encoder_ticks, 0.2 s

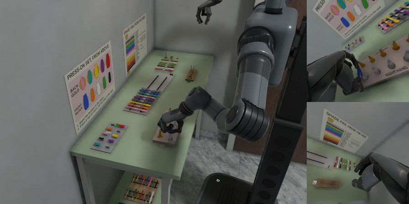R joints 76 132 -78 121 -83 50 -155, 436 -423 353, -1 0 -100, 97 -25 0, 22, tips 17 28 124, 25 66 125, 6 66 124, -13 40 66. L joints -19 74 -45 139 -13 -70 97, 336 276 56, 0 6 -100, -93 -36 -2, 13, tips 17 -25 108, 26 -65 109, 6 -44 71, -13 -40 63. Torso joints 739. Base. Camera -5 1107 790, 38 -75 -54, -89 -45 0
2910,3556,1158,3423,1101,2619,287,22,17,28,124,25,66,125,6,66,124,-13,40,66,1832,2893,1536,3633,1899,1249,3148,13,17,-25,108,26,-65,109,6,-44,71,-13,-40,63,739,0,0,2048

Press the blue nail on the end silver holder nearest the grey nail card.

2910,3555,1158,3423,1100,2619,288,22,17,27,124,25,66,125,6,66,124,-13,40,66,1832,2893,1536,3633,1899,1249,3147,11,17,-27,108,26,-64,109,6,-44,71,-13,-40,63,739,0,0,2048
